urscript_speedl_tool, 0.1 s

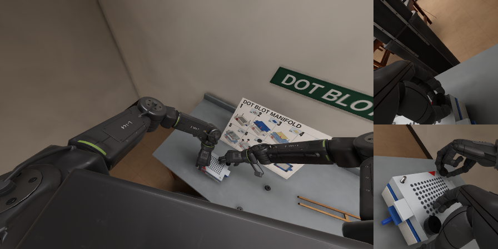R 222 678 199, -4 100 2, -98 -4 19, 66, tips 13 0 105, 20 78 105, 5 78 105, -9 33 56, -18 33 50. L 70 672 200, 0 100 0, 33 0 94, 15, tips 15 -24 104, 20 -51 105, 4 -52 105, -8 -35 47, -18 -35 43. Base. Camera 750, 0 83 55, 100 0 0

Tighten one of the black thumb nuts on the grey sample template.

speedl(in_tool([0.000, 0.000, 0.000, 0.00, 0.00, 0.00]), a=5) # right
rq_move(33) # right
set_thumb([0.000, 0.000, 0.000]) # right
set_index([0.000, 0.000, 0.000]) # right
set_middle([0.000, 0.000, 0.000]) # right
set_ring([0.000, 0.000, 0.000]) # right
set_little([0.000, 0.000, 0.000]) # right
speedl(in_tool([-0.004, -0.001, -0.006, 0.00, 0.01, -0.09]), a=5) # left
rq_move(205) # left
set_thumb([0.005, 0.043, 0.011]) # left
set_index([0.000, -0.026, 0.005]) # left
set_middle([-0.001, -0.026, 0.006]) # left
set_ring([0.000, 0.000, 0.000]) # left
set_little([-0.002, 0.010, -0.001]) # left
set_base([0.000, 0.000, 0.00])
